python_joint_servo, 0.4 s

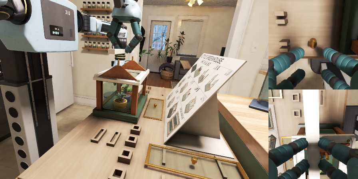R joints 112 40 -97 101 -72 95 60, 457 -144 280, -2 -2 -100, -100 0 2, 11, tips 19 -14 129, 19 13 130, -19 15 129, -19 -13 129. L joints 90 60 -111 133 -105 75 -15, 335 186 73, 0 0 -100, -1 -100 0, 25, tips 19 20 131, 19 -20 131, -19 -20 131, -19 20 131. Torso joints 725. Base. Camera 591 -596 295, -19 93 -30, 97 22 7
right.servo_j([1.950, 0.696, -1.699, 1.757, -1.260, 1.654, 1.055])
right.gripper.move(0.011)
right.move_thumb(0.019, -0.014, 0.129)
right.move_index(0.019, 0.013, 0.130)
right.move_middle(-0.019, 0.015, 0.129)
right.move_ring(-0.019, -0.013, 0.129)
left.servo_j([1.571, 1.043, -1.943, 2.319, -1.834, 1.301, -0.267])
left.gripper.move(0.025)
left.move_thumb(0.019, 0.020, 0.131)
left.move_index(0.019, -0.020, 0.131)
left.move_middle(-0.019, -0.020, 0.131)
left.move_ring(-0.019, 0.020, 0.131)
torso.move(0.725)
base.move(0.000, 0.000, 0.000)

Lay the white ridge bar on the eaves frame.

right.servo_j([1.922, 0.352, -1.675, 1.656, -1.230, 1.576, 1.288])
right.gripper.move(0.000)
right.move_thumb(0.019, 0.006, 0.119)
right.move_index(0.019, -0.020, 0.108)
right.move_middle(-0.019, -0.018, 0.109)
right.move_ring(-0.019, 0.018, 0.111)
left.servo_j([1.572, 1.045, -1.943, 2.321, -1.833, 1.301, -0.268])
left.move_index(0.019, -0.021, 0.131)
left.move_ring(-0.019, 0.021, 0.131)
